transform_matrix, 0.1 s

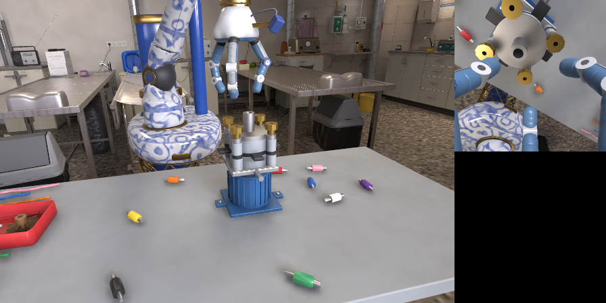R 508 149 1068, 0 0 -100, 11 -99 0, 69, tips 0 -43 147, 36 21 146, -37 21 146. Base. Camera 1085 -8 1160, -91 21 -36, 23 97 -3
matrix: 0.994 0.111 0.003 0.508 0.111 -0.994 -0.002 0.149 0.003 0.003 -1.000 1.068; gripper: 0.069; thumb: 0.000 -0.043 0.147; index: 0.036 0.021 0.146; middle: -0.037 0.021 0.146
base: 0.000 0.000 0.000

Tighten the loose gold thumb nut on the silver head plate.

matrix: 0.821 0.572 -0.004 0.492 0.572 -0.821 -0.003 0.156 -0.005 0.000 -1.000 1.077; gripper: 0.070; thumb: 0.000 -0.043 0.146; index: 0.037 0.022 0.146
